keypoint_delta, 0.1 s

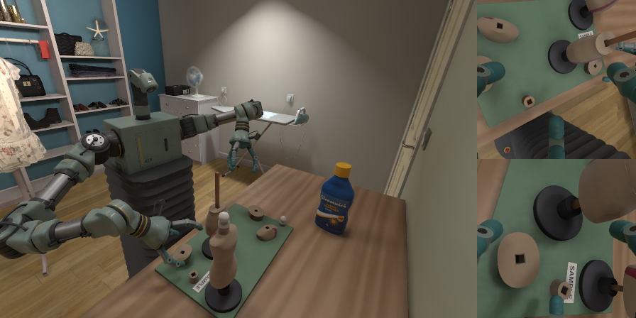R -159 544 562, 64 67 37, 65 -21 -73, 119, tips 0 -68 147, 58 34 147, -59 34 147. L 9 388 800, -8 79 -61, -27 -61 -75, 92, tips 0 65 147, 57 -33 146, -27 -16 146. Base. Camera 647, 1 40 92, 100 -3 0

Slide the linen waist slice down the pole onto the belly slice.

R502505500495504502501502496t500500500i501500500m500500500 L500500500498497497501502504t500500500i500500500m500500500 B500500500
